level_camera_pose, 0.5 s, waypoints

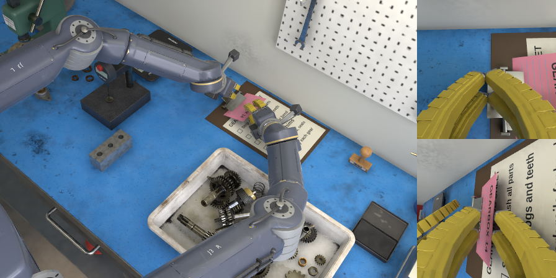R 204 1026 933, -20 45 87, 42 84 -34, 16. L 133 1029 1021, 36 75 56, 84 0 -54, 0. Camera 1063, 5 78 62, 100 -7 0
R551757483480545587542584466016 L533757505536575556584500446000

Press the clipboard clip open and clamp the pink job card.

R556752478480545587542584466056 L533753505536575556584500446040
